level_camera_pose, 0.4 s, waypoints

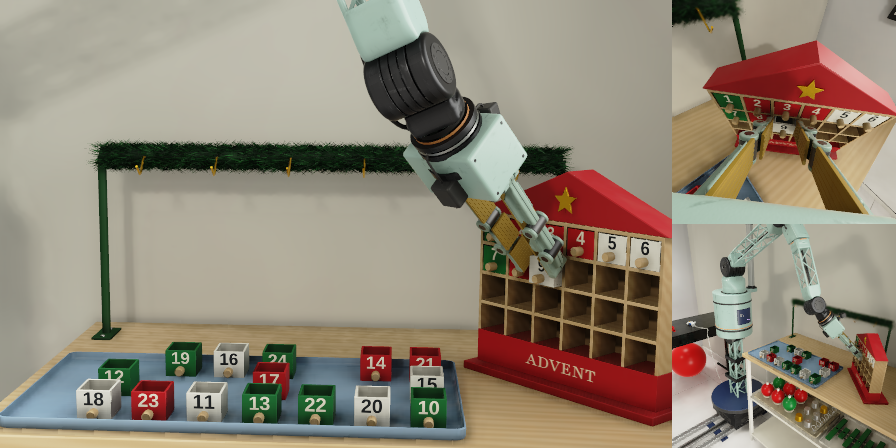R 273 255 1403, 55 71 44, 63 0 -78, 43. Base. Camera 448, 0 15 99, 100 -1 0
R568564601555571544563500422043 B500500500

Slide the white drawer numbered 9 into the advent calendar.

R568564601555571544563500422054
